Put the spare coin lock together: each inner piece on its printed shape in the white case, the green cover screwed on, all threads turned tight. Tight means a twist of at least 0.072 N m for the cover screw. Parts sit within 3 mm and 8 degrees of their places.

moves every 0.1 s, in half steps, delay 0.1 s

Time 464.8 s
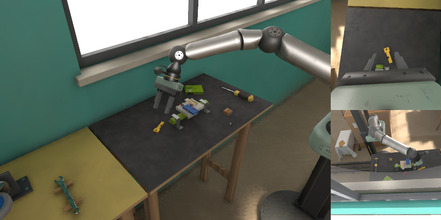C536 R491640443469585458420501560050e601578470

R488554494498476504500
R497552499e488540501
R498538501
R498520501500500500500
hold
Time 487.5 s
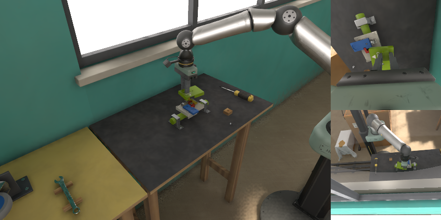C536 R519636473500600500449500586019e607558462

R474502423500478500500
R480506443500484500500
R488512469500490500500
R495514486
R499510498
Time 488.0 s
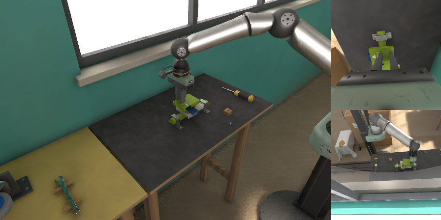C536 R513638457500600500436500577019e601558455

hold
hold
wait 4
R511500509
R521502517
R522504519e521492520
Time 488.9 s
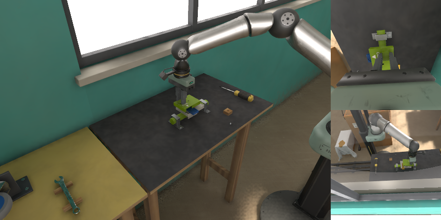C536 R515639458500600500436500577019e601558455

R517508515
R510512508
R504512502
R500510500
hold
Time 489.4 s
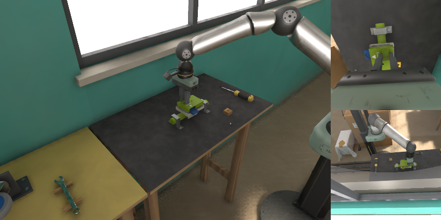C536 R518642461500600500436500577019e604557459

hold
hold
R500506500500498500500
R500512500
hold
hold
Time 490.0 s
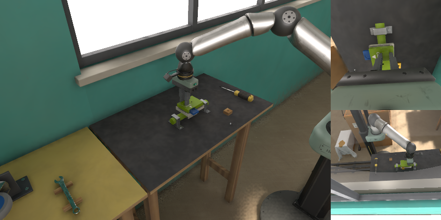C536 R518643461500600500436500577019e604558459

R500500500
hold
hold
R500500500500500500510
hold
hold
